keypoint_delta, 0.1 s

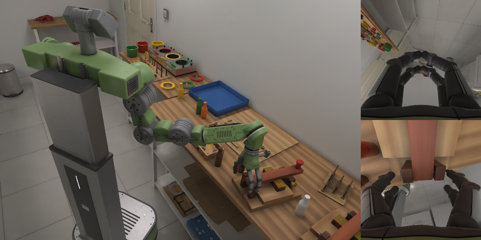R 320 858 743, 3 100 -9, 31 -10 -94, 107, tips 18 -61 147, 18 61 147, -18 61 147, -18 -61 147. L -682 698 1518, -3 71 71, -85 35 -39, 0, tips 18 8 146, 18 -5 146, -18 -6 146, -18 7 146. Base. Camera 961, 2 59 80, 100 -4 0

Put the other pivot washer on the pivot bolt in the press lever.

R500489500502499496499500504t500499500i500500500m500500500r500500500 L500500500500500500500500500t500498499i500504498m500504499r500496498 B500500500
